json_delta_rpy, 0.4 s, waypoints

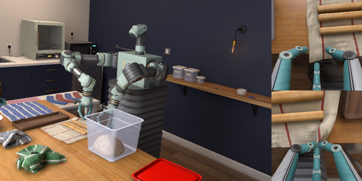R 407 -84 920, 7 0 -100, -50 -87 -3, 1, tips 0 -9 146, 7 5 145, -6 3 144. L 401 114 915, 42 1 -91, 46 -86 20, 56, tips 0 36 146, 31 -18 147, -31 -18 147. Base. Camera 1419 1318 1579, -70 -67 -25, -70 71 9

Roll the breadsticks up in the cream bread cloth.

{"right": {"position": {"x": -0.2, "y": 0.1, "z": 0.0}, "grip": 0.00, "thumb": {"thumb_x": 0.0, "thumb_y": 2.7, "thumb_z": -1.2}, "index": {"index_x": -2.6, "index_y": -2.1, "index_z": -1.4}, "middle": {"middle_x": 1.3, "middle_y": -0.7, "middle_z": -1.0}}, "left": {"position": {"x": -2.2, "y": -10.4, "z": -6.0}, "grip": 0.39, "thumb": {"thumb_x": 0.0, "thumb_y": 0.1, "thumb_z": 0.0}, "index": {"index_x": 0.2, "index_y": 0.0, "index_z": 0.1}, "middle": {"middle_x": -0.3, "middle_y": -0.1, "middle_z": 0.1}}}
